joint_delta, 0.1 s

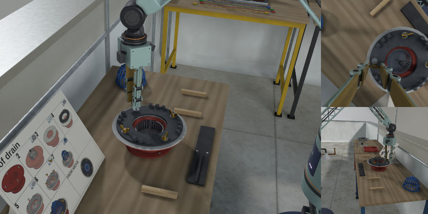R joints -6 42 92 1 47 -36, 862 88 148, -1 1 -100, -66 75 1, 38. Torso joints 146. Base. Camera 517 1266 931, 16 -82 -55, -97 -23 5

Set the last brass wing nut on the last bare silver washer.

R500499504497493504491 B500500500
